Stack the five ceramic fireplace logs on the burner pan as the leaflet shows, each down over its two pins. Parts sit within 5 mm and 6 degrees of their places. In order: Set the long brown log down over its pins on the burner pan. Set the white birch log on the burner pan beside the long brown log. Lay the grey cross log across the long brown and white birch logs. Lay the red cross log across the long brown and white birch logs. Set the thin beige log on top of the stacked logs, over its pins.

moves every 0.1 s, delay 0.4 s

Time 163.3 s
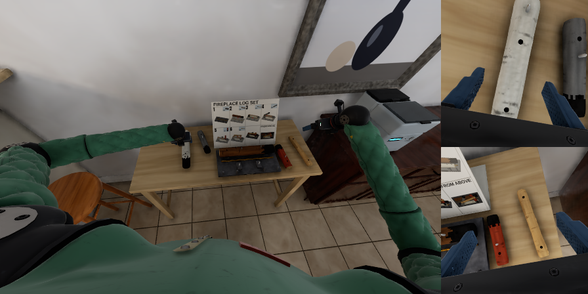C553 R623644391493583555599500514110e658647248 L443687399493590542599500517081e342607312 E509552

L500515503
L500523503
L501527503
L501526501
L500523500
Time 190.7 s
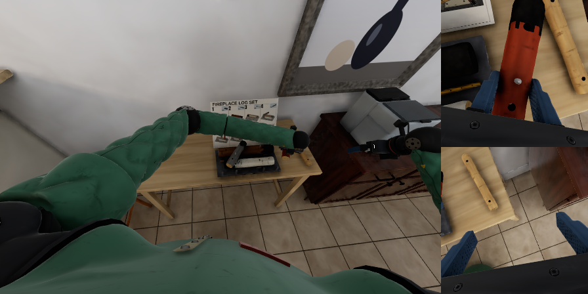C553 R657640350503588547600500495110e670632206 L596682384516589542593500464041e464607362 E509552

L494490500500519500500
L494489500500519500500
L493489499500519500500
L493489499500518500500
L493490499500518500500
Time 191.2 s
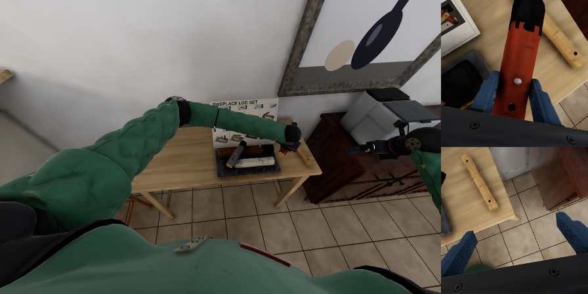C553 R658640350503588547600500495110e670632205 L595677384530589534575500433041e455599367 E509552

L492491500500519499500e492488504
L491491500500520499500e492487504
L490492499500519500500e493490503
L490493499500519500500e494491503
L490492499500519500500
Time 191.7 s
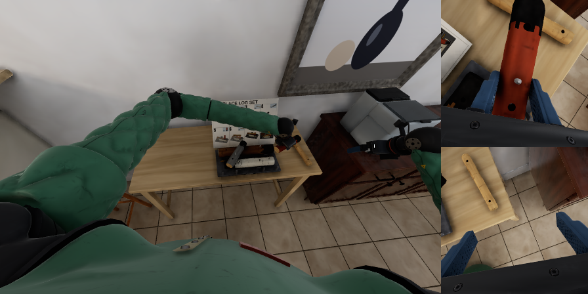C553 R658640350503588547600500495110e670632205 L592673384540589521547500412041e448593370 E509552

L489494499500518500500
L489495500500518500500
L489495500500519500500
L488495500500519500500
L487496500500519499500
